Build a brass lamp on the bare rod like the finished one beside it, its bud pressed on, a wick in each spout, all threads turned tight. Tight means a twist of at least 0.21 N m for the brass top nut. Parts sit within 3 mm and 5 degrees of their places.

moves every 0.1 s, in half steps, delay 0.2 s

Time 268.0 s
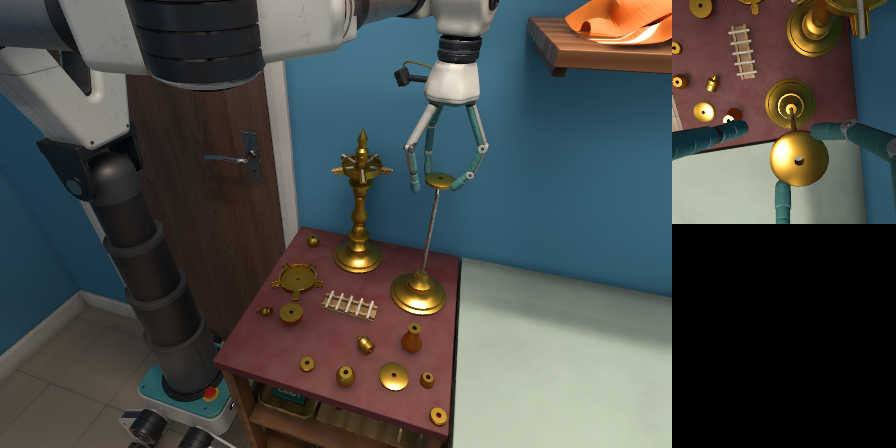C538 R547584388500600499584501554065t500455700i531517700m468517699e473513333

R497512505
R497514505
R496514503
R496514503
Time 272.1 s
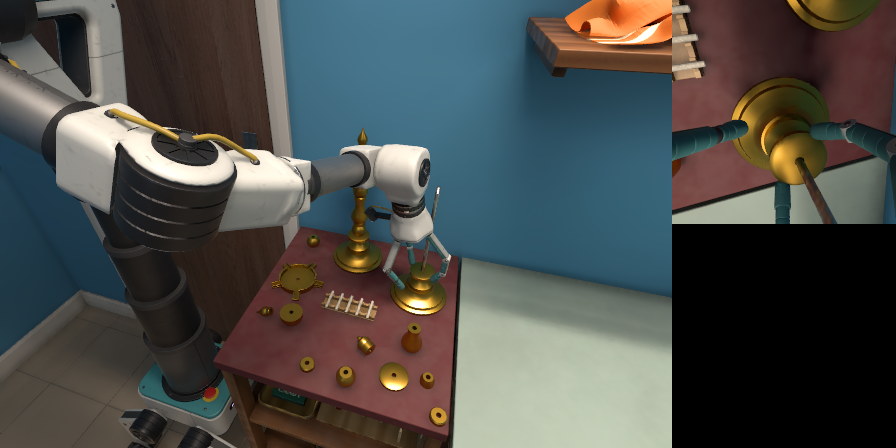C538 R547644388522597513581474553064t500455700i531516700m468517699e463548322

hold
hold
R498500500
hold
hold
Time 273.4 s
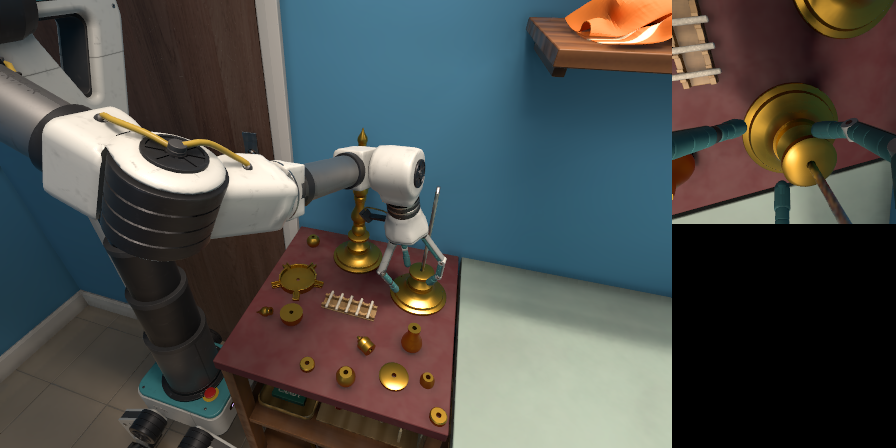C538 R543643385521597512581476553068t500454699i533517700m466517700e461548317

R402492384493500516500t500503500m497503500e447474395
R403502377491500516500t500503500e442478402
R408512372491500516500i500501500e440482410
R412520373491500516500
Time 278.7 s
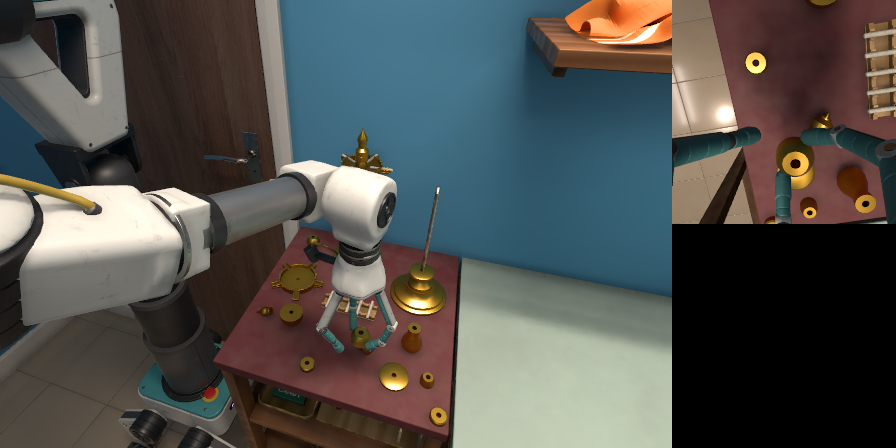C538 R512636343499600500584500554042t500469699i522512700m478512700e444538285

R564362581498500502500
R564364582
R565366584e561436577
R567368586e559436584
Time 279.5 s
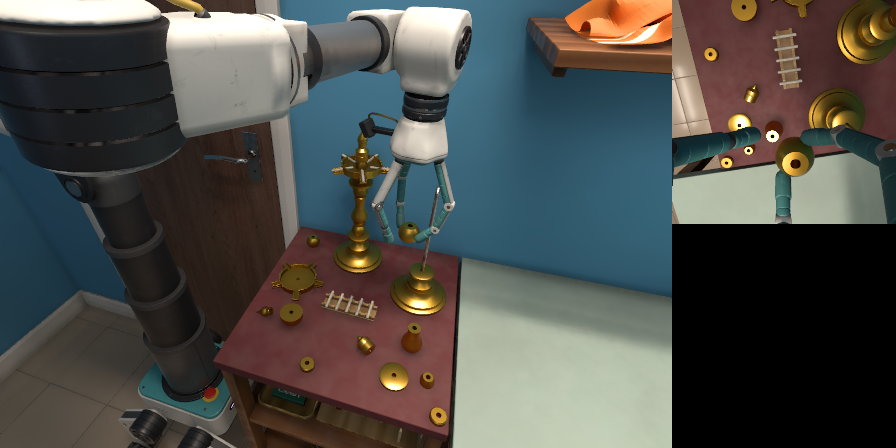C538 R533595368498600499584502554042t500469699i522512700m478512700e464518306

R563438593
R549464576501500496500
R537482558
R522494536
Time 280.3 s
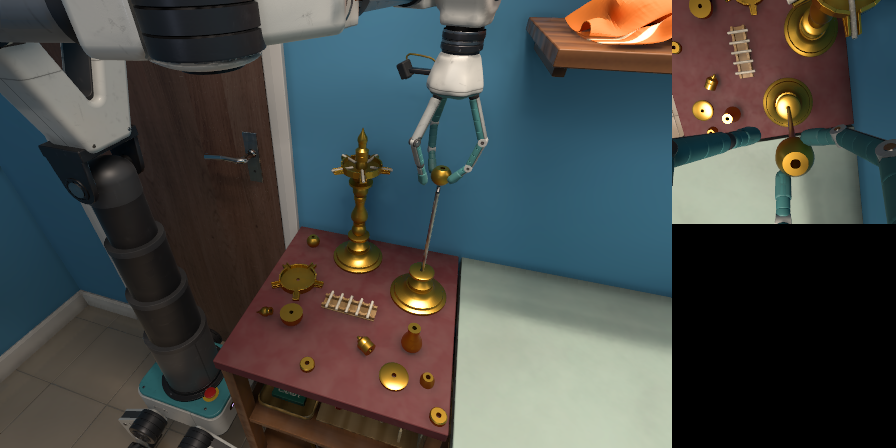C538 R548581389500600500584500554042t500469699i522512700m478512700e474510334

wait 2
R498500502
R496504503500500498500
R496508503
R496510503498500498500
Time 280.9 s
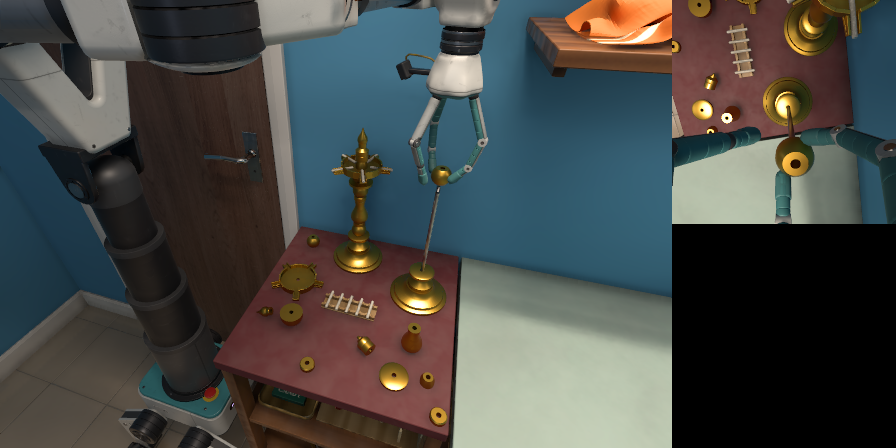C538 R548581389500600500584500554042t500469699i522512700m478512700e474510333

R497512505
R497514505
R497514505
R498514502
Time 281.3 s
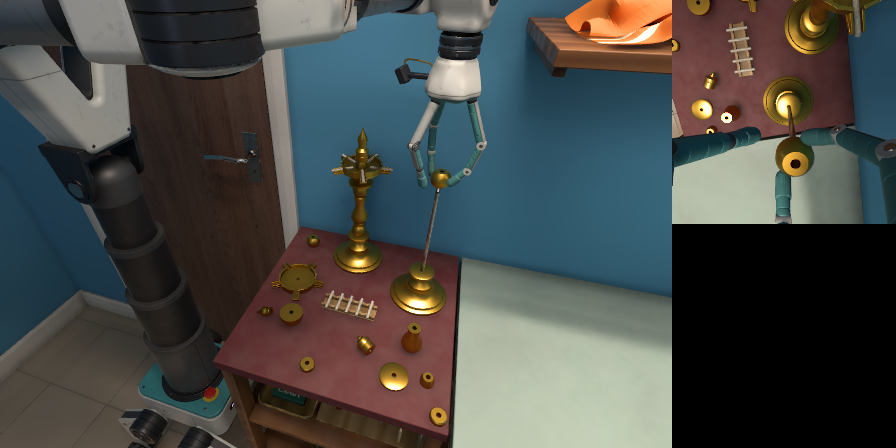C538 R548583388501600499584500554042t500469699i522512700m478512700e473511333

R498510502
R498508502
hold
R496504503
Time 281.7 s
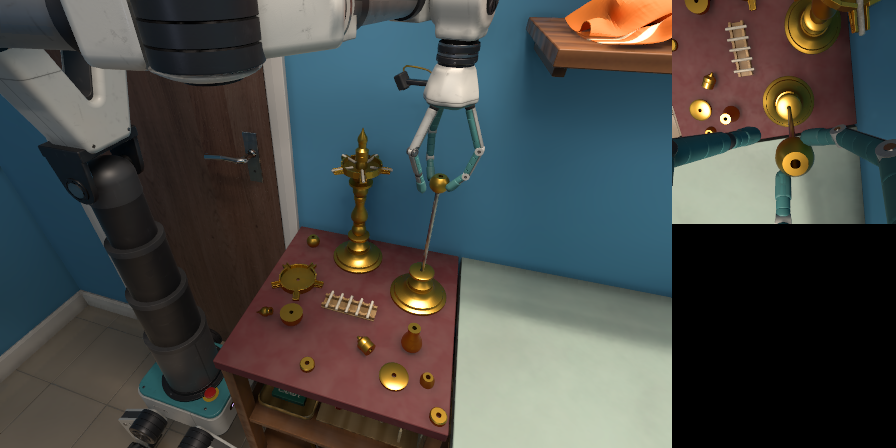C538 R548586389501600499584500554042t500469699i522512700m478512700e474512334

hold
R496504503
hold
R498504502
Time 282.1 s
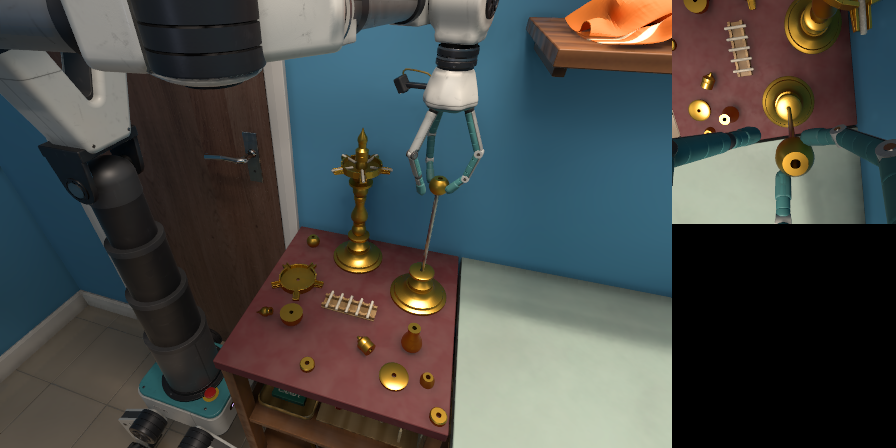C538 R548587389501600499584500554042t500469699i522512700m478512700e474513334

R498504502
hold
R498502502
hold
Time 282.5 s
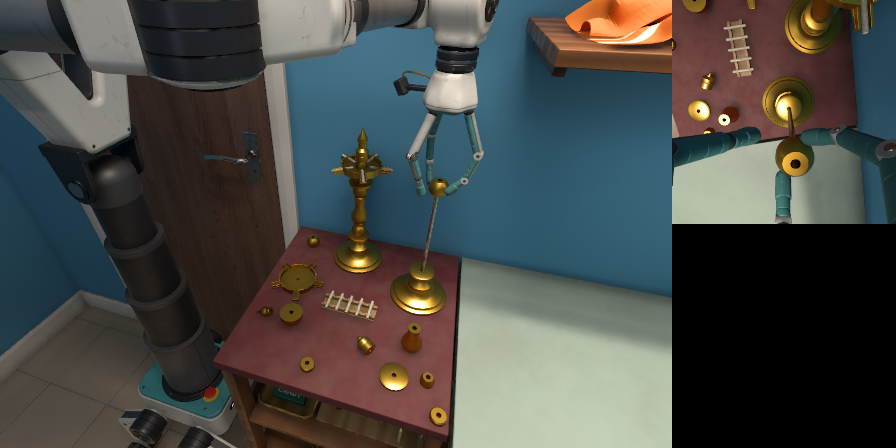C538 R548588389501600499584500554042t500469699i522512700m478512700e473513334

hold
hold
hold
hold
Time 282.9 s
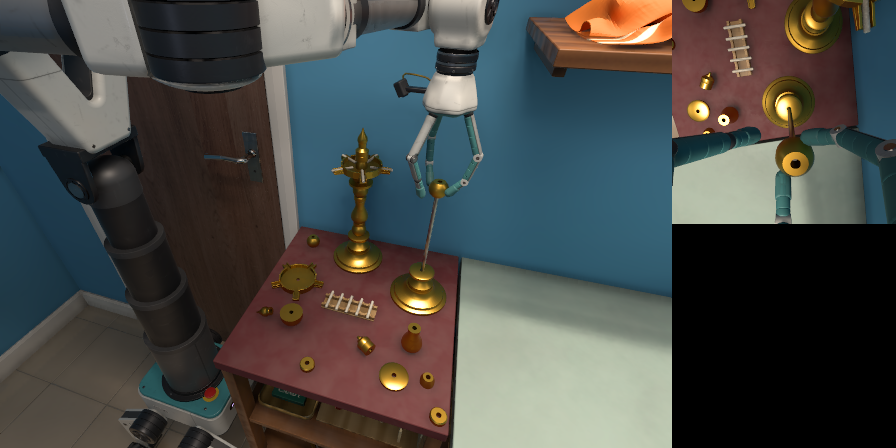C538 R548588389501600499584500554042t500469699i522512700m478512700e474514334

R496498503
hold
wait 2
R496516503
R496538503
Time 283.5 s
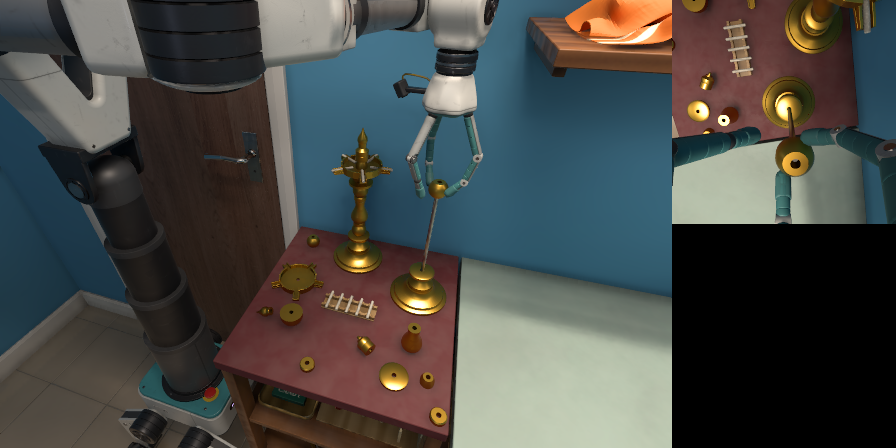C538 R548588389501600499584500554042t500469699i522512700m478512700e473514333

R494558501505500493500
R496568501508500488500
R494574499512500481500e484546442
R491576498514498479500
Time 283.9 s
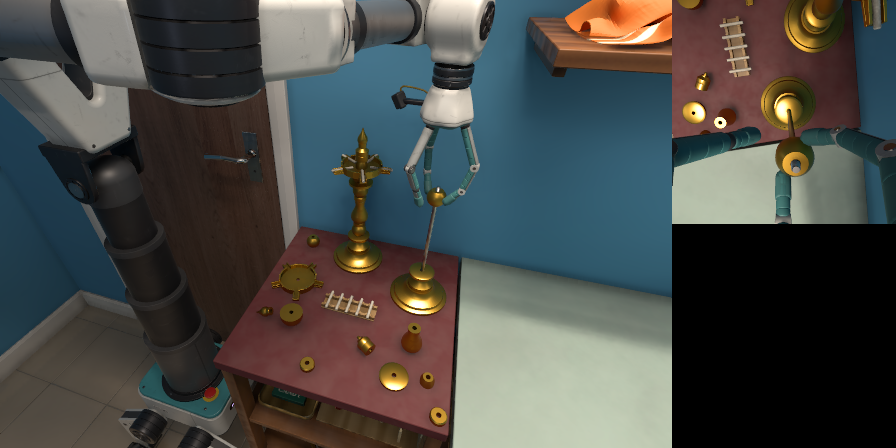C538 R548594389502600500584498554042t500469699i522512700m478512700e473516333

R489578498515498476500
R490576500517498476500
R490578500517500476500
R492580500515500476500
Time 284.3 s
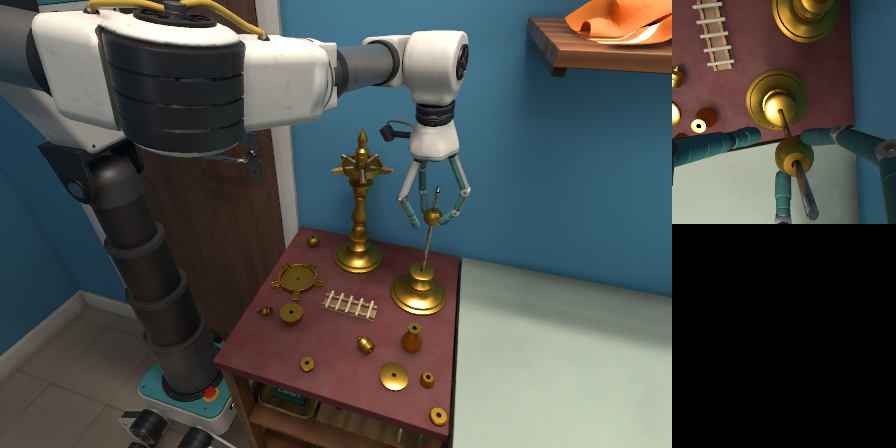C538 R548606388513599507583485554042t500469699i522512700m478512700e470524323

R494586499511500483500e475556470
R494594501i499501500m502500500
R496600503503500495500i498501500m503500499
R496602503i497501500m504500499
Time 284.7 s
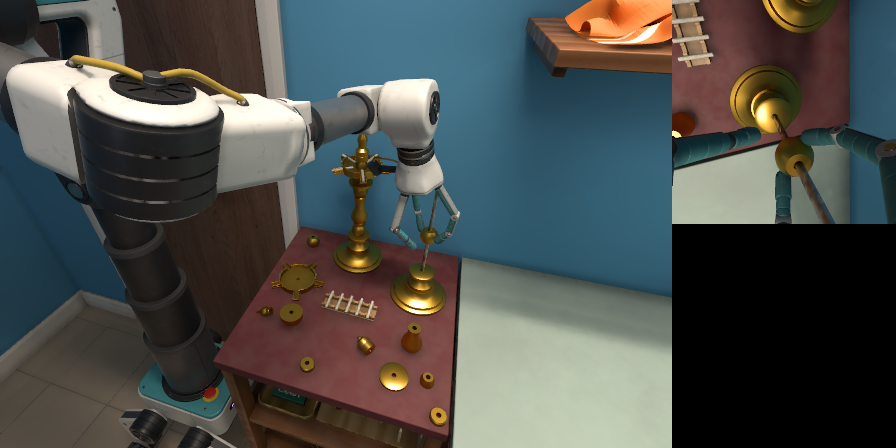C538 R548619388524596514580472553042t500469699i522512700m477512700e465534315

R498588502i494500499m506500498
R496572503i493499498m508500498
R498548502i496498499m505500499
Ri502499500m499500501
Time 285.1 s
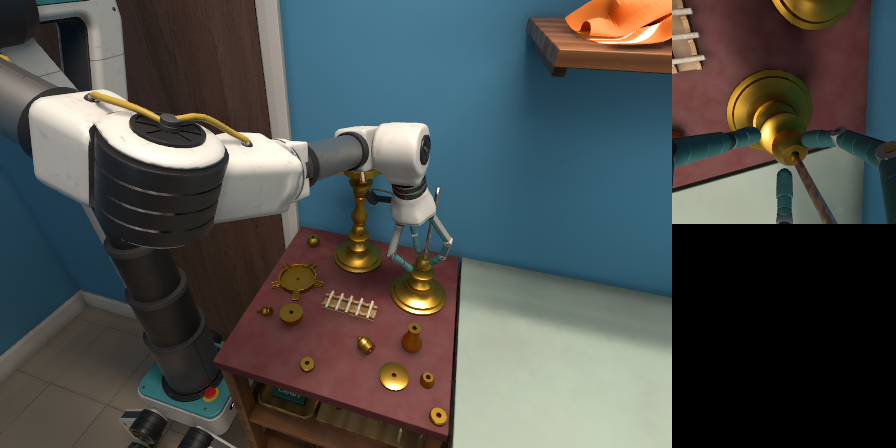C538 R548634388525596515580470552039t500469699i519513700m481513699e463542317

Ri503499501m497499502
R498510502i502498501m497497502
Ri499498501m500496501
Ri496498500m503496500
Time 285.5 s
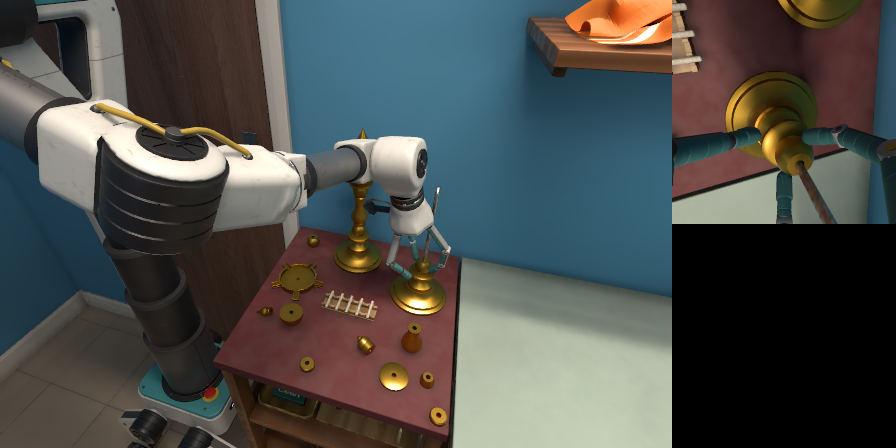C538 R548639388526595515580470552044t500469699i523512700m477513700e463545318

Ri496500499m506497498
Ri495501498m509500496
Ri494502497m509503496
Ri492503497m510506496
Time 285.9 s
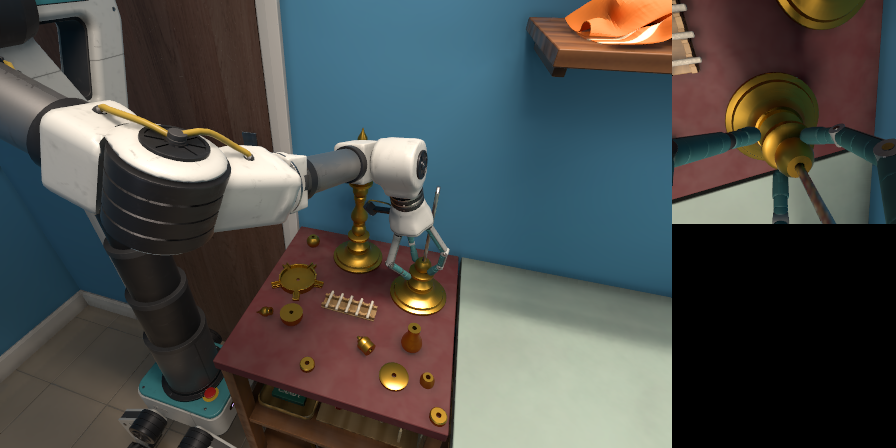C538 R548639389526595515580470552042t500469699i523511700m477509700e463546318

Ri490502497m511507497
Ri489501498m512506498
Ri487499498m513504499
R501496504
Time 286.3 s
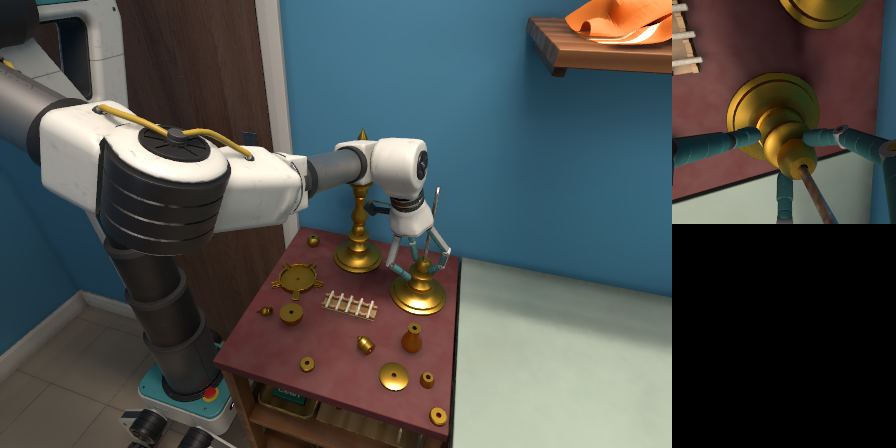C538 R547639388525596515580470552043t500469699i522513699m478515698e463546318

hold
hold
R500496502i499500500m501497500
R496496501i500501500m499500500
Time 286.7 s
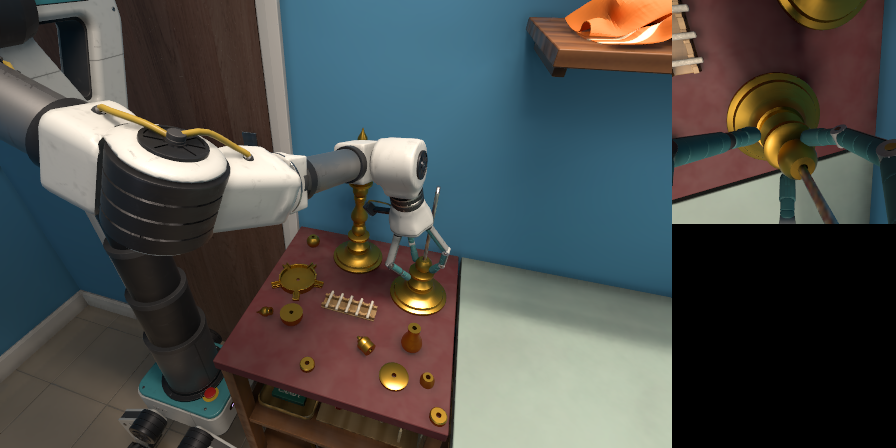C538 R547639388525596515580470552043t500469699i522512699m478517700e463546318

R483492489498500500500t500499500i501501500m499501500
R464492475496500503500t500498500i501502500m499503500
R432494449495500507500t500499500e476488434
R405502428494500511500t500501500i502501500m498501500e463486412
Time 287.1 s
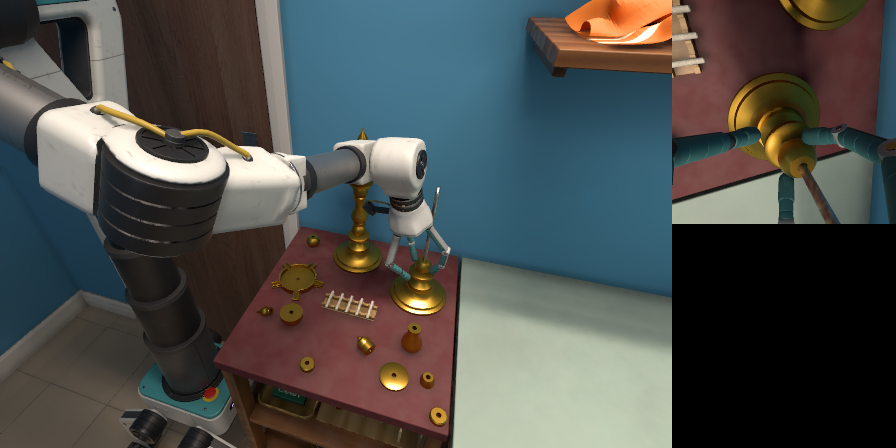C538 R546639388525596515580471552046t500468699i524513699m476517700e463545318

R383512410493500514500i503502500m498499499e450488398
R371522401491500516500i503502500m498498499e442492398
R364526398492500518500e434494400
R360530399490500519500m499499500e431496406
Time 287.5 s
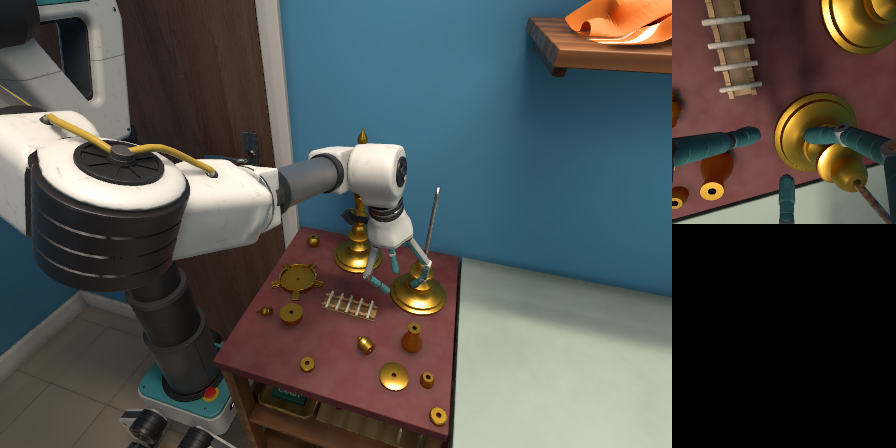C538 R532640376521597512581476553049t500468699i526514699m474517700e458544306

R359532401490500519500e428496413
R361536403490500519500e428496419
R363540404490500519500
R368544407488500519500
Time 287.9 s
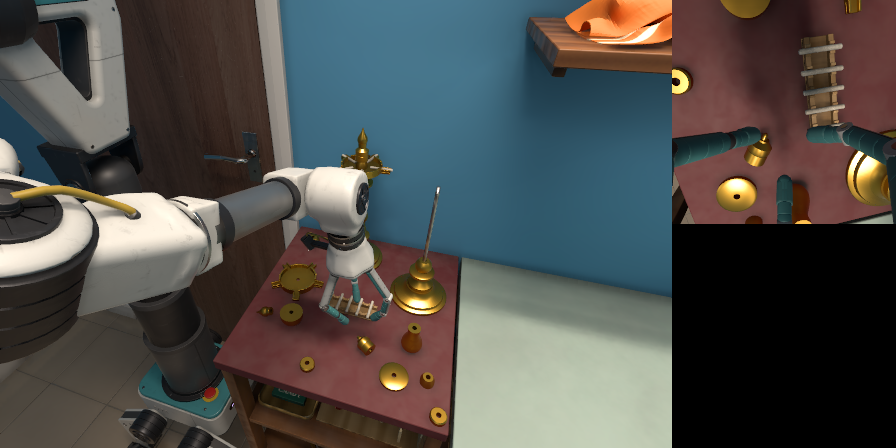C538 R510645360512599507583486554050t500469699i527515699m473516699e447543290

R387544422489500517500
R414540442492500512500
R446528466
R472516483497500505500
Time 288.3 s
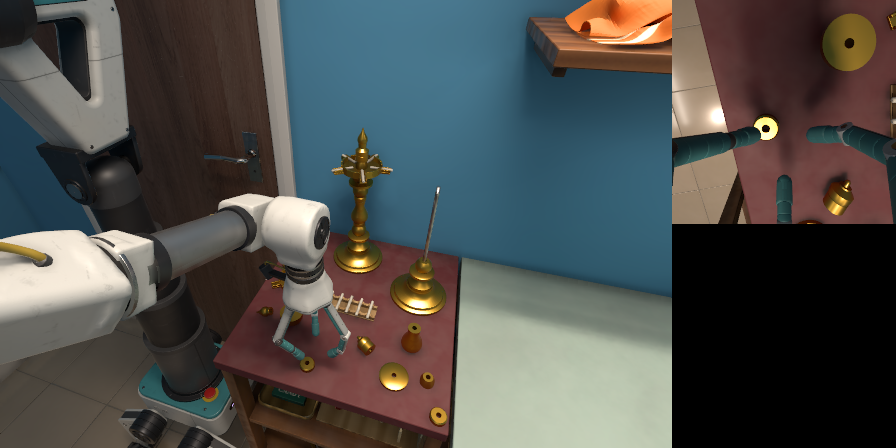C538 R490652345503600502584497555050t500469699i527515699m473516699e436543280

hold
hold
hold
hold
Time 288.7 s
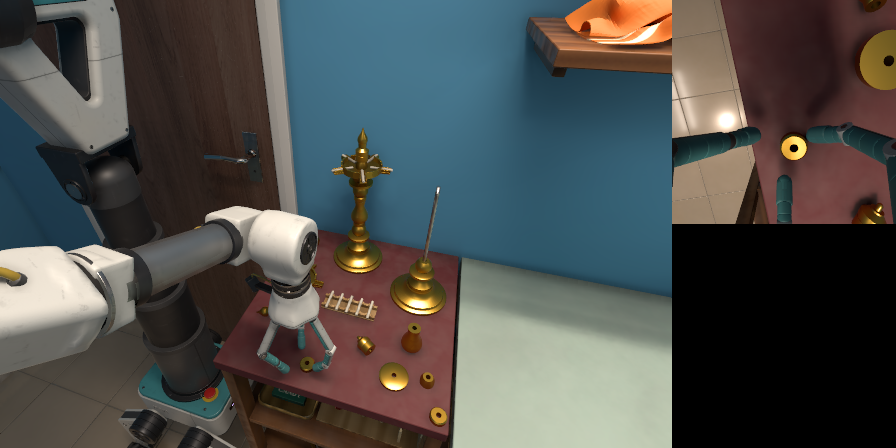C538 R485655342500600500584500555050t500469699i527515699m473516699e432544277

R500508502m500499500
R500520502t500506499i492496498m507495498
R500530502t500502500i499500500m501499500
R498532502t500508499i490495498m509495498
R499524504t500498501i503502501m497502501
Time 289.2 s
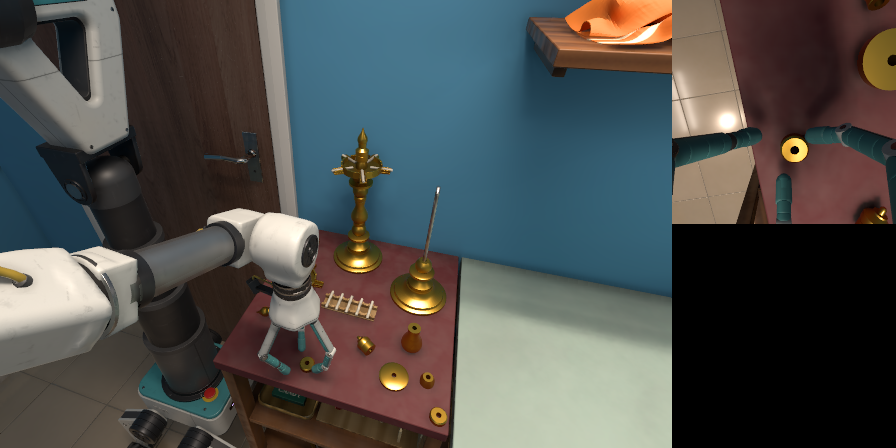C538 R485657341500600500584500555042t500472699i523513698m476513698e432545278

hold
Ri506503502
Ri503501501
hold
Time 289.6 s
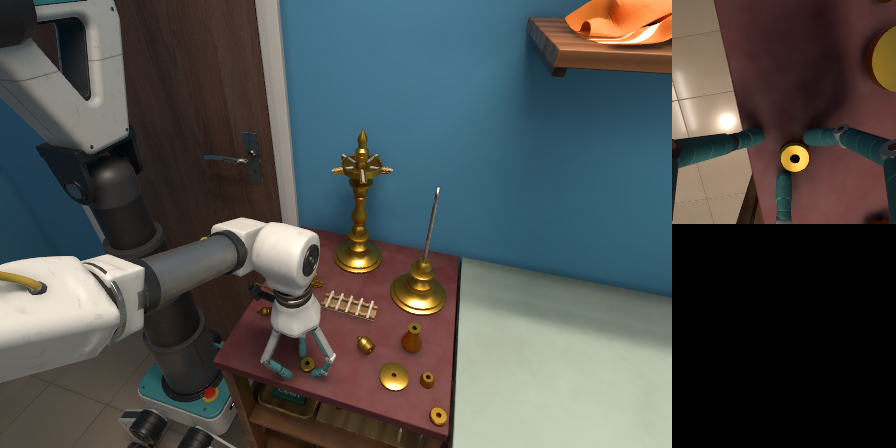C538 R485660342500600500584500555044t500471700i524514699m475514699e433547279

hold
Ri490494500m508495501
Ri488493500
Ri488493500m507496500
Ri486493498m506497499
Ri486494497m510496498
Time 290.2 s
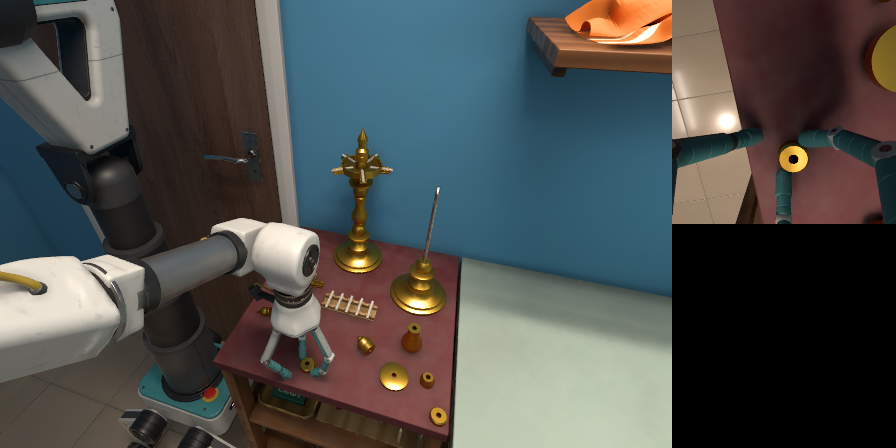C538 R486660342500600500584500555037t500471700i519510700m479511700e432548279

Ri487496496m514496497
Ri490501496m518496495
Ri493506496m521496494
Ri495510497m522496494
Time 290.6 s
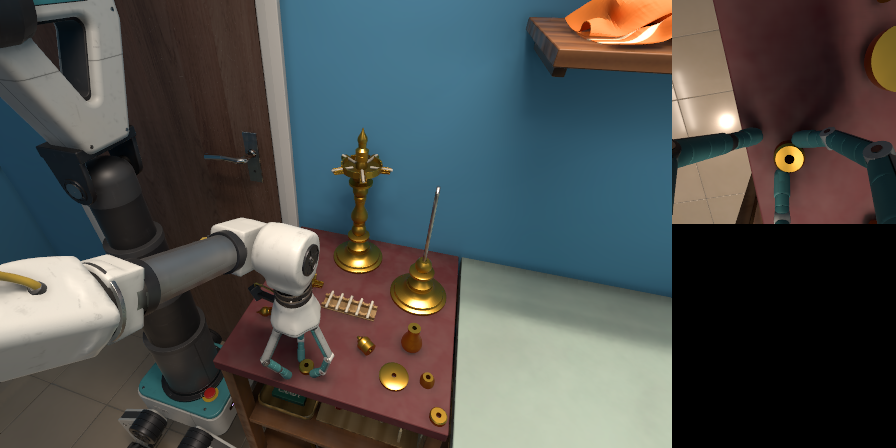C538 R486660342500600500584500555034t500471700i516506700m479510701e432547279

Ri492510496m522497494
hold
hold
hold
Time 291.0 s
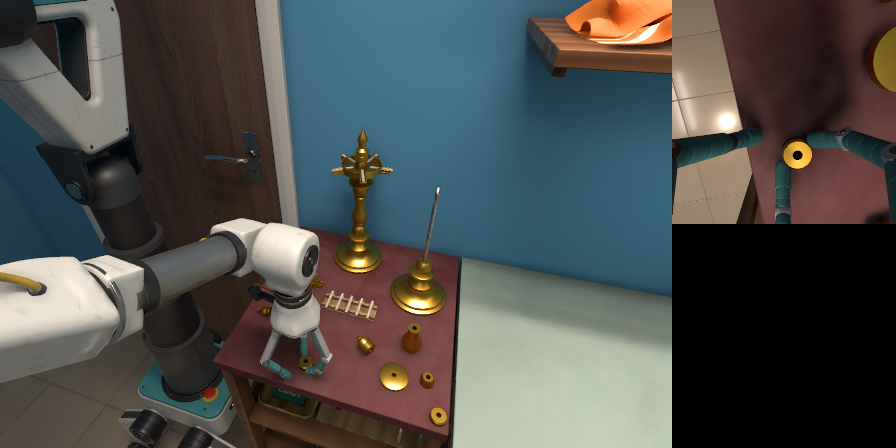C538 R485661342500600500584500555036t500471700i523521699m489506698e432548279

R503476505
R510452510e511472496
R531418522
R551392536
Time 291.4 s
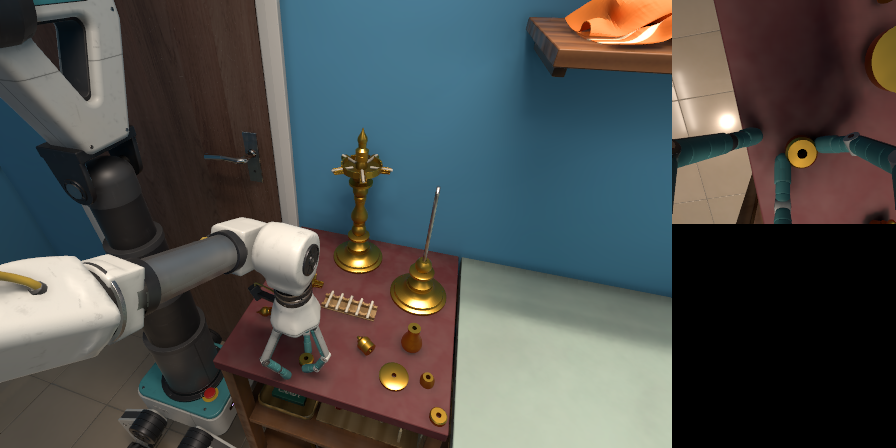C538 R486659342500600500584500555035t500470700i522526699m493502696e433547279

R570376549500500502500
R582370558
R587370561e573436544
R589370563498500502500
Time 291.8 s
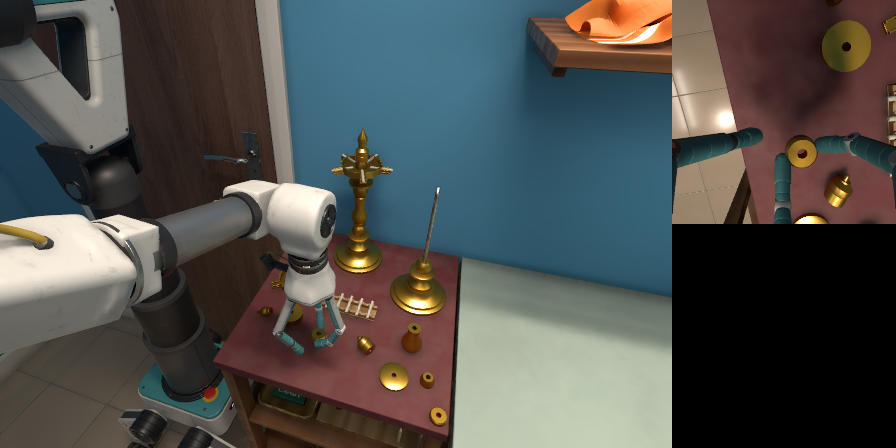C538 R494644347500600500584500555034t500470700i522526699m494502696e438541280

R589370563
R589370563498500502500
R589372565
R591372565
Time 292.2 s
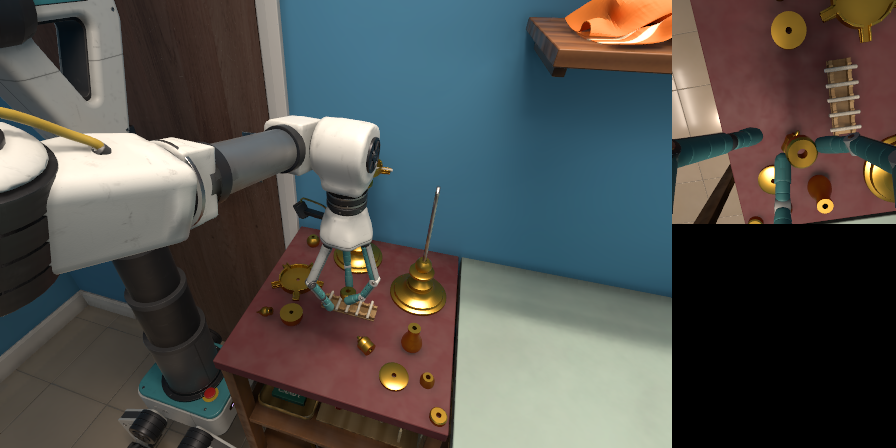C538 R508624356499600500584501554034t500470700i522527699m494502696e449531288

R592374566
R593378570e559438588
R595384574e558440598
R599390579e554442609
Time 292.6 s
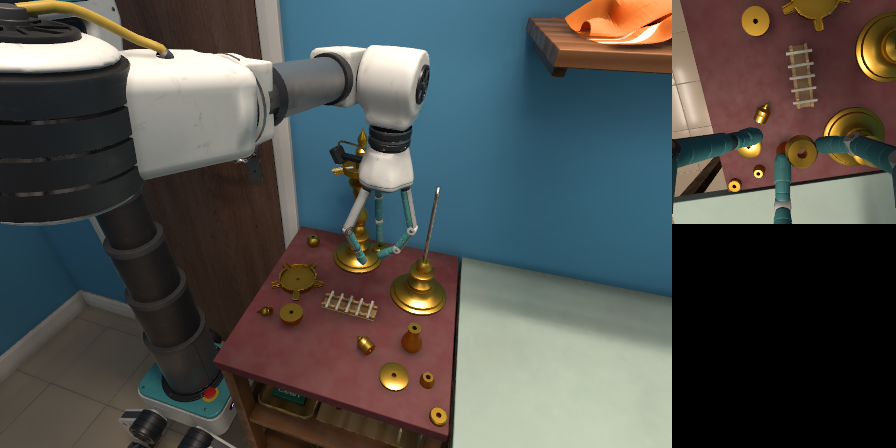C538 R522605366498600500584502554034t500470700i522527699m494502696e459522299

R600404585499500496500
R598420588501500496500
R584448580
R565470566501500496500
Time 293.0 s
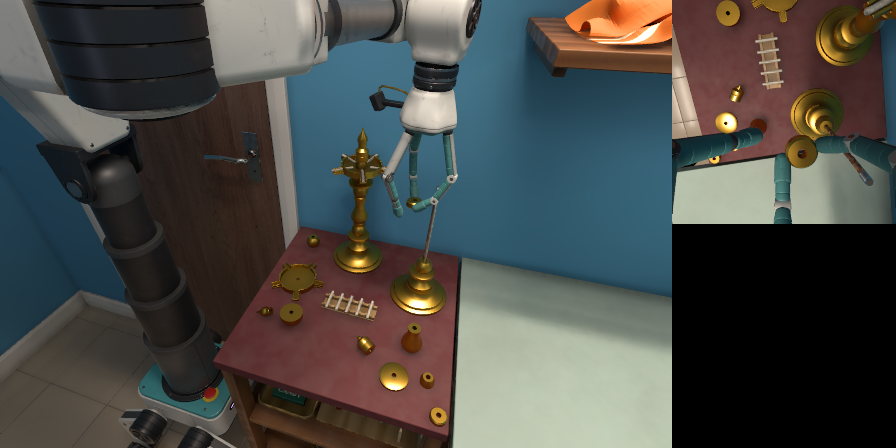C538 R538588377498600499584502555034t500470700i522527699m494502696e468513315

R540486543
R519494523
hold
hold
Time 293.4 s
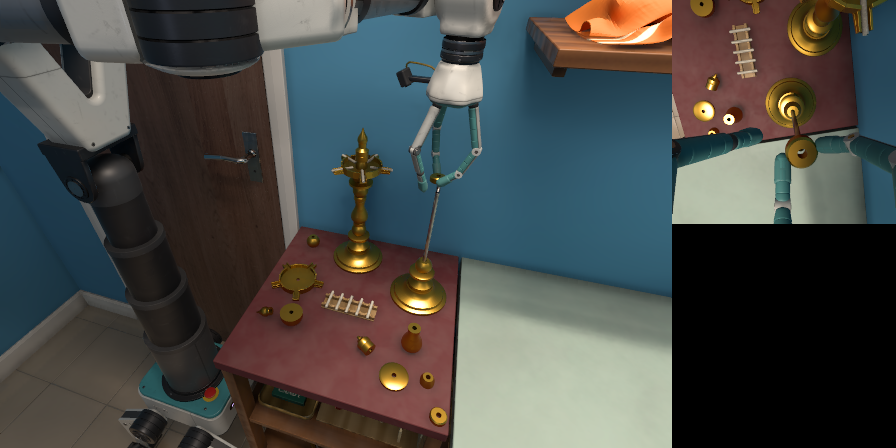C538 R548584387499600500584501555034t500470700i522527699m494502696e473510332

hold
hold
hold
hold
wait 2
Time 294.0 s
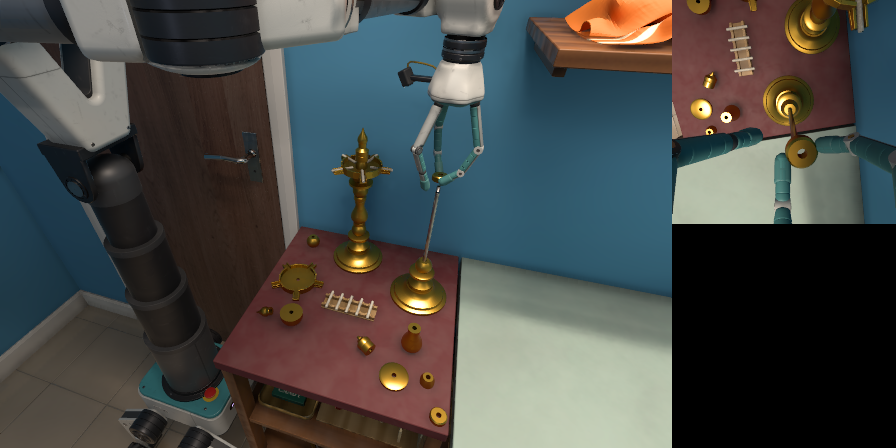C538 R549584387500600500584500555034t500470700i522527699m494502696e473510333

R498500500504500499500
R497502495514498499500
R496506493518498500500
R496510493
R497512496508500500500
R496514503
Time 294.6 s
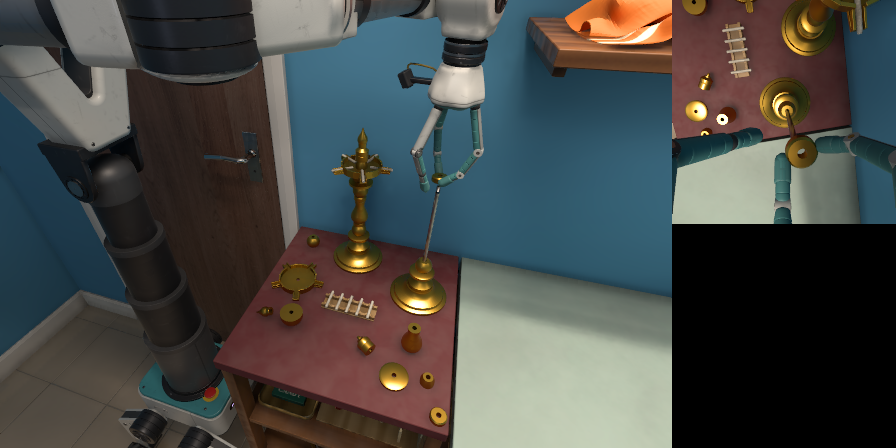C538 R549584387500600505584497555034t500470700i522527699m494502696e473512330

R497514505
R498514502
R498514502
R498514502
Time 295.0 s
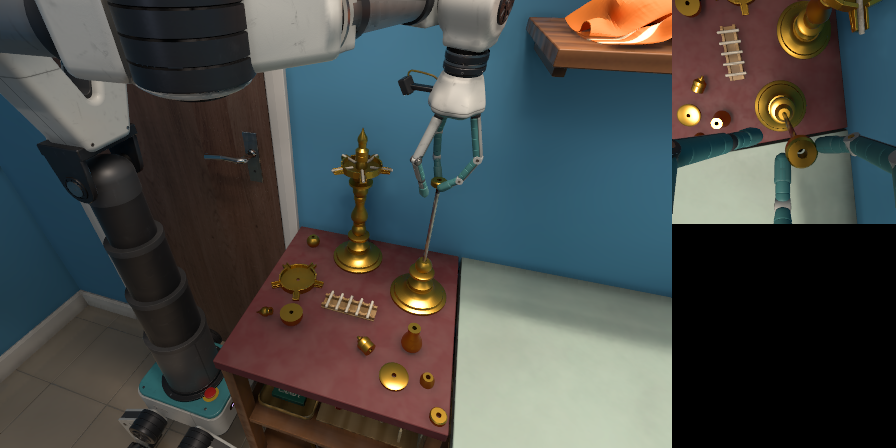C538 R548587387500600509583495555034t500470700i522527699m494502696e472514328

R498512502
R498510502
R498508502
R496506503
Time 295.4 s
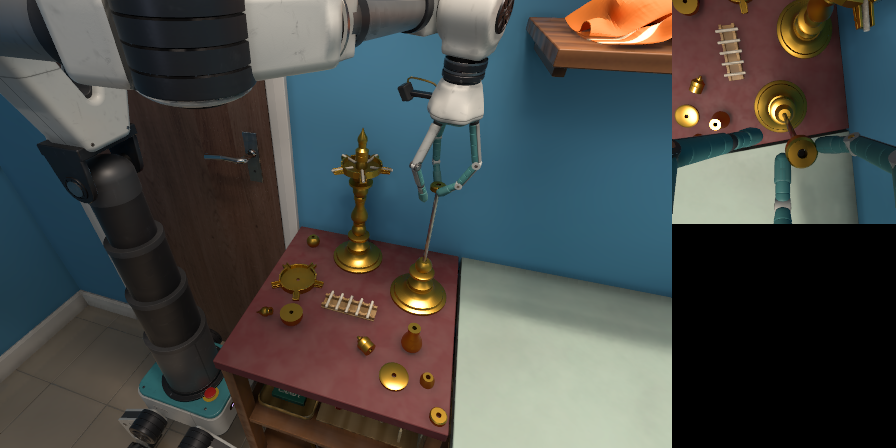C538 R549589387500600509584495555034t500470700i522527699m494502696e472515328

R496504503
R496504503
R498504502
R498504502
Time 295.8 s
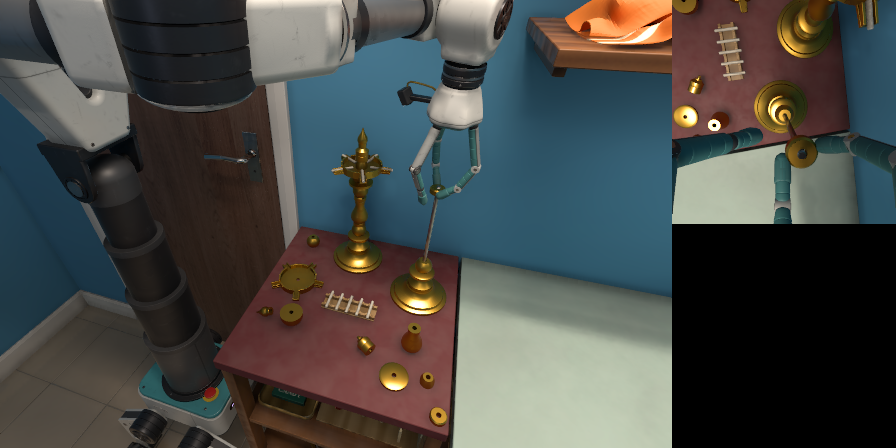C538 R549591387500600509584495555034t500470700i522527699m494502696e472516328

R498504502e503498505
hold
R498502502
hold
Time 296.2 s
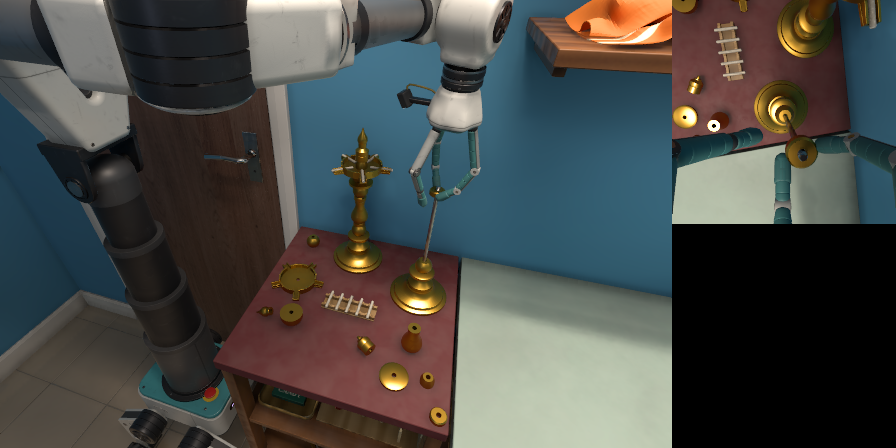C538 R549592387500600509584495555034t500470700i522527699m494502696e472516328

hold
R496498503
hold
hold
hold
